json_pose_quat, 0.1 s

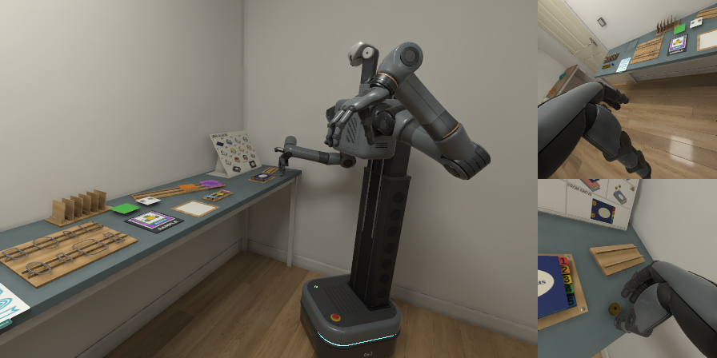R 241 -553 843, 1 1 -100, -8 -100 -1, 31, tips 17 23 124, 26 70 125, 6 71 124, -13 40 67. L 385 467 1175, 0 0 -100, -100 0 0, 96, tips 17 13 122, 29 -106 123, 6 -107 125, -18 -107 121. Base. Camera 764 1084 1257, -25 -93 -27, -97 25 3
{"right": {"position": [0.241, -0.553, 0.843], "rotation": [0.003, -0.999, 0.039, -0.003], "gripper": 0.031, "thumb": [0.017, 0.023, 0.124], "index": [0.026, 0.070, 0.125], "middle": [0.006, 0.071, 0.124], "ring": [-0.013, 0.040, 0.067]}, "left": {"position": [0.385, 0.467, 1.175], "rotation": [0.000, 0.707, -0.707, 0.000], "gripper": 0.096, "thumb": [0.017, 0.013, 0.122], "index": [0.029, -0.106, 0.123], "middle": [0.006, -0.107, 0.125], "ring": [-0.018, -0.107, 0.121]}, "base": [0.000, 0.000, 0.000]}

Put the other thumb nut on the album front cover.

{"right": {"position": [0.248, -0.554, 0.822], "rotation": [0.003, -0.999, 0.039, -0.004], "thumb": [0.016, 0.023, 0.124], "index": [0.025, 0.070, 0.125]}, "left": {"position": [0.386, 0.467, 1.175]}}
